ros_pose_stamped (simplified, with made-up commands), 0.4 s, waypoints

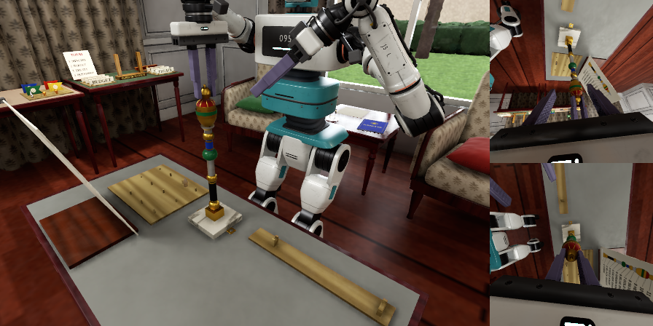R 508 7 425, 0 0 -100, 97 -23 0, 29. L 443 150 451, 25 -68 -69, 94 34 0, 80. Camera 966 573 604, -64 -60 -48, -68 73 -1
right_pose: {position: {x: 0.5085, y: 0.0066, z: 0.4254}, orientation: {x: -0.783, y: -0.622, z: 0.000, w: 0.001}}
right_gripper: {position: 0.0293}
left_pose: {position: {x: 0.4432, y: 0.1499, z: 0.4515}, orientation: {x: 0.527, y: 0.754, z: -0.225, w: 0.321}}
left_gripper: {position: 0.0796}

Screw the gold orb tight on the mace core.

right_pose: {position: {x: 0.5083, y: 0.0068, z: 0.4255}, orientation: {x: -0.839, y: -0.544, z: 0.000, w: 0.001}}
right_gripper: {position: 0.0000}
left_pose: {position: {x: 0.4432, y: 0.1494, z: 0.4516}, orientation: {x: 0.527, y: 0.754, z: -0.225, w: 0.321}}
